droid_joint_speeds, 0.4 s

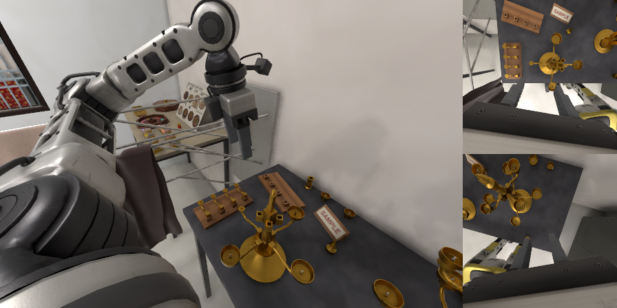R joints 128 78 -96 125 109 -100 29, 336 -298 368, 19 7 -98, 35 -94 0, 35. L joints 108 78 -74 125 108 -105 31, 333 299 369, 19 -7 -98, -34 -94 0, 59. Torso joints 464. Base. Head 48 33. Camera 100 66 558, 56 62 -54, 74 -67 0

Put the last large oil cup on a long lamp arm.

[0.00, 0.01, 0.00, 0.00, 0.00, 0.00, 0.00, 0.69, 0.00, 0.00, 0.00, 0.00, 0.00, 0.00, 0.00, 0.47, 0.000, 0.000, 0.000, 0.458, 0.00, 0.00]
